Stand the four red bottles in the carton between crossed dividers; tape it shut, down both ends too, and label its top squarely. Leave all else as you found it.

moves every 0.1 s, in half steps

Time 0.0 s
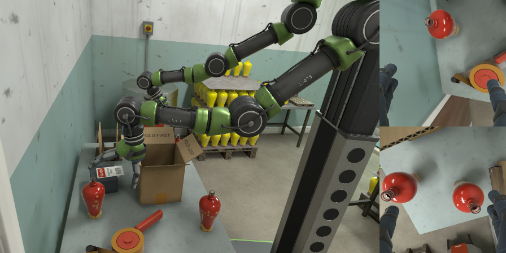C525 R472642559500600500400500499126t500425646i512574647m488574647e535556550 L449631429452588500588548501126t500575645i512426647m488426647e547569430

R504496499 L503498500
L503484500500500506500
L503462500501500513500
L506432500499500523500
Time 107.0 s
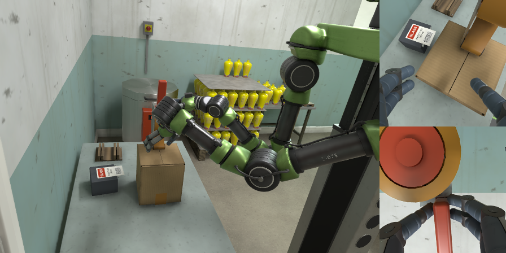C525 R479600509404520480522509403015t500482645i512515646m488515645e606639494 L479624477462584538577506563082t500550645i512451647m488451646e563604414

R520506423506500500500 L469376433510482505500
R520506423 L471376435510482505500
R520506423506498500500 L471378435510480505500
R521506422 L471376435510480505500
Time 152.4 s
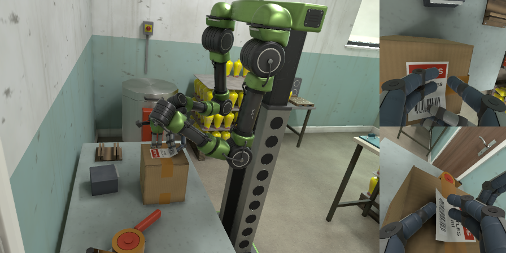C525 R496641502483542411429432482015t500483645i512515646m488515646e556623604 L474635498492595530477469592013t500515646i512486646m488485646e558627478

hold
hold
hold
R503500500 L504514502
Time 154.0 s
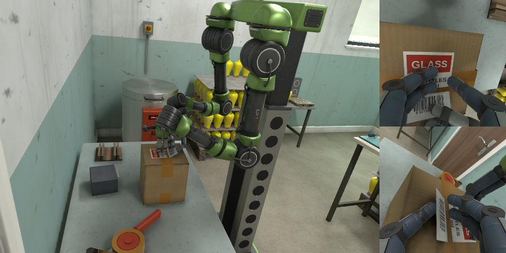C525 R496641502482542411429432482015t500483645i512515646m488515646e556623604 L480640500492595530477469592014t500515646i512485647m488485647e566627479

L527528506i500501499m500501499
L511528503
hold
L501514501
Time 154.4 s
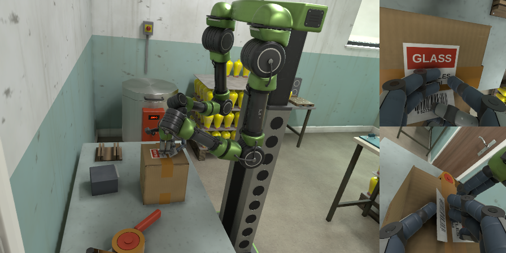C525 R496641501482542411429432482015t500483645i512515646m488515646e556623604 L483643500491595530477469592010t500515646i512489645m488489645e571627480

Li500496502m500496502
R511496503 L501512504i500495503m500495503
R521494505 L501512504m500494504
R529492509 Li500494504m500493504
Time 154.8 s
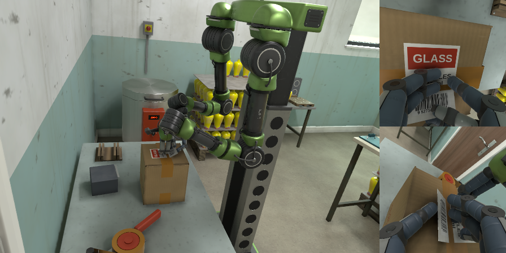C525 R498640502482542411429432482015t500483645i512515646m488515646e556623605 L483643500492595530477469592009t500515646i512489645m488490645e571627480

R533490510 Li500493504m500492504
R522494507 Li500492504m500491504
Li500491504m500490504
Li500490504
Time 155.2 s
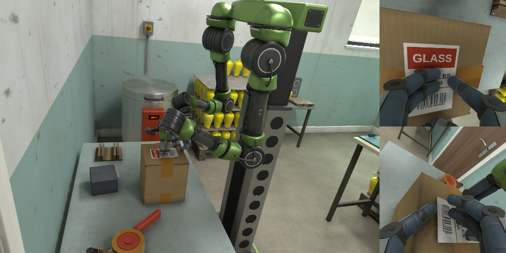C525 R501639503482542411429432482015t500483645i512515646m488515646e558621608 L483643500491595530477469592009t500515646i512489645m488489645e570627480

Lm500489505
Li500489505m500489505
Lm500488505
Li500488505m500488505
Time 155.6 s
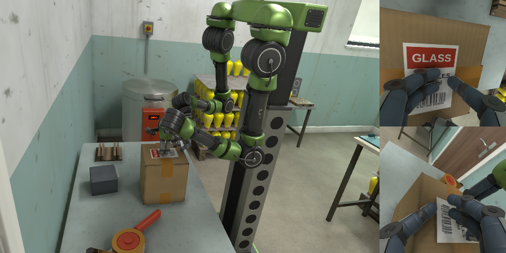C525 R501639503482542411429432482015t500483645i512515646m488515646e558621609 L483642500491595530477469592010t500515646i512488646m488488646e570627480

Li500488504m500487504
R497500500 Li500488504
Li500487504m500486504
hold
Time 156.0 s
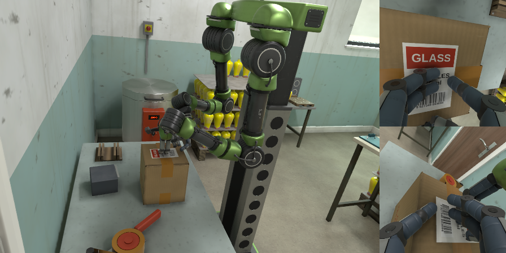C525 R501639503482542411429432482015t500483645i512515646m488515646e558622608 L483642500491595530477469592011t500515646i512487646m488487646e570627480

Li500487504
Li500486504m500485505
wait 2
R521490505 Lm500484505
R542478511 L503514500i500485505
R569468516 L506498500
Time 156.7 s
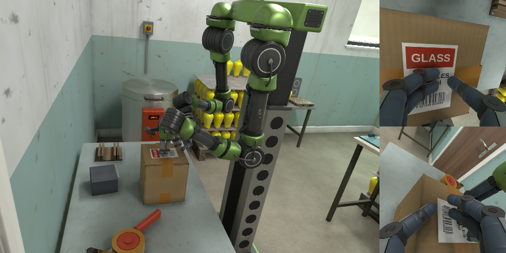C525 R504638503482542411429432482015t500483645i512515646m488515646e559621610 L482642500491595530477469592011t500515646i512487646m488487646e570627480

R580464520 L513480502m500483505
R577466520 L536478508
R563472516 L559484512i500490502
R541482509 L564498515i500502499m500497500
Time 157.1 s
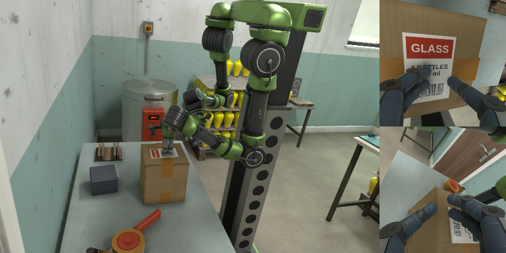C525 R515633507482542411429432482015t500483645i512515646m488515646e560616622 L487640501492595530477469592025t500515646i512473651m488472651e573627480

L555510513i500510497m500508498
L532522509i500511496m500512496
L514530504i500508497m500511497
L504526502m500508498
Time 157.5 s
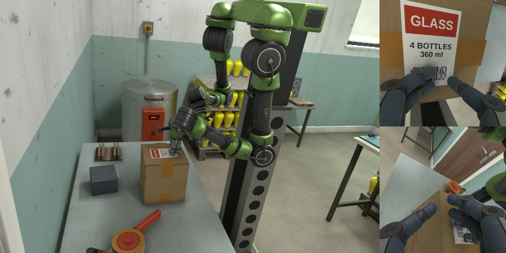C525 R518632507482542411429432482015t500483645i512515646m488515646e560615625 L494642503492595530477469592015t500515646i512484647m488484647e582625482

Lm500504499
Lm500501500
L500508503m500499501
L499496501i500496503m500497502
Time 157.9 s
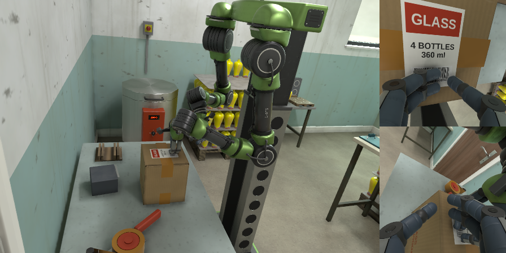C525 R518632507482542411429432482015t500483645i512515646m488515646e560615625 L494643503492595530477469592009t500515646i512489645m488490645e583625482

L499484501m500496502
L499484501i500495503m500495502
Lm500497501
L501494499i500500499m500499500
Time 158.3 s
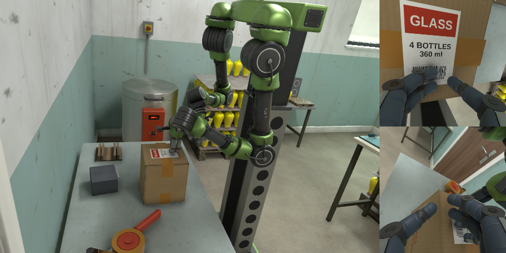C525 R518632507482542411429432482015t500483645i512515646m488515646e560615625 L494641503492595530477469592014t500515646i512484648m488485647e581625481

Li500501499
hold
hold
L500500500
hold
R501500499
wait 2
R503500500
hold
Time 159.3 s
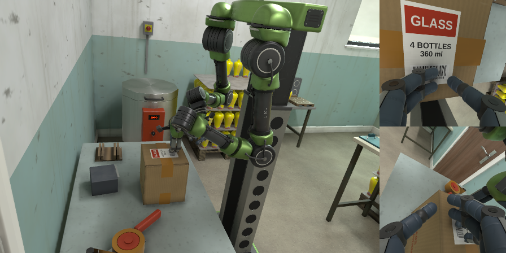C525 R518632507482542411429432482015t500483645i512515646m488515646e560615625 L494641503492595530477469592013t500515646i512485647m488486647e581625481

hold
hold
L479494495
L454488488
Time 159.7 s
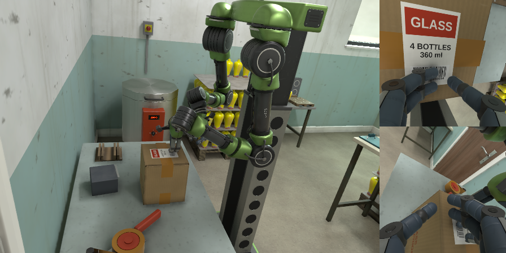C525 R518632507482542411429432482015t500483645i512515646m488515646e560615625 L492640503492595530477469592013t500515646i512485647m488486647e581625481

L425488479
L409494477
L416504479
L434512484
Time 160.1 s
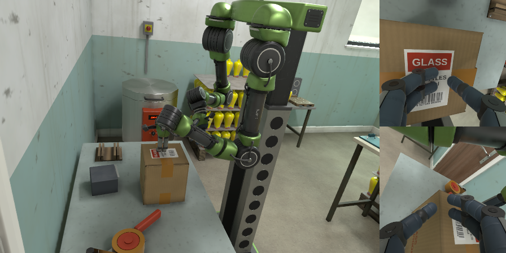C525 R518632507482542411429432482015t500483645i512515646m488515646e560615625 L479640499492595530477469592013t500515646i512485647m488486647e566627479

L464524490
L485528495
L496524498
hold
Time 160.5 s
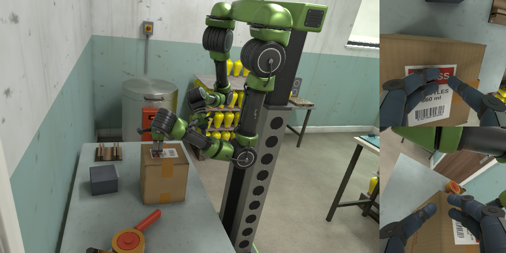C525 R518632507482542411429432482015t500483645i512515646m488515646e560615625 L475643498492595530477469592010t500515646i512488645m488488645e563627479

hold
L500510503m500497502
Li500496503m500496503
Li500495503m500495503
Li500494503m500494503
Li500493503m500493503
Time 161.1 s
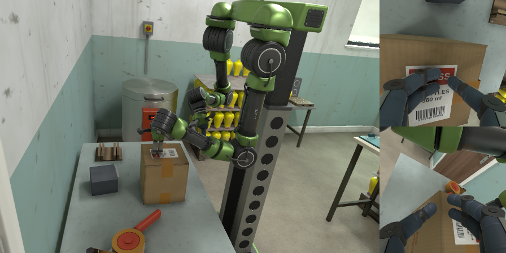C525 R518632507482542411429432482015t500483645i512515646m488515646e560615625 L475643498492595530477469592010t500515646i512489645m488489645e563627479

Rt500491500i500509500m500509500 L500494503t500508500i500484503m500484503
R500498500t500483500i500518500m500518500 L500466503t500517500i500472502m500472502
R499496499 L501428501504496502500t500517500i500467501m500467501
L501392499508494503500i500472499m500472499
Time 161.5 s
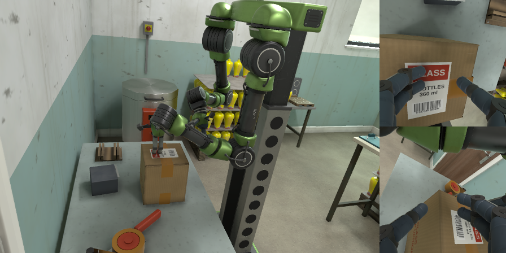C525 R518632507482542411429432482045t500468646i512530646m488530646e560615625 L475636498491595531476468592052t500531646i512462647m488462647e561627479

Ri500504500m500504500 L504368499511492506500i500496499m500496499
L504360499511492509500i500507500m500507500
L504372499510492508500i500510500m500510500
R501500501 L503396500508494506500i500507500m500507500
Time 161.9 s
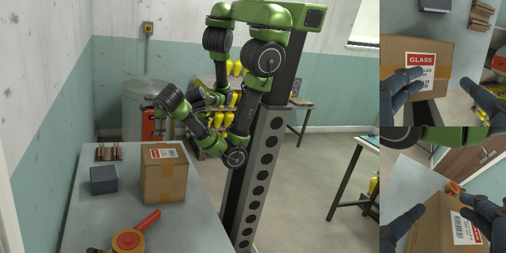C525 R518631507482542411429432482049t500466646i512532646m488532646e559615625 L475615498486592535473462589053t500534646i512464647m488464647e553627477

L503428500
L501460501
hold
hold
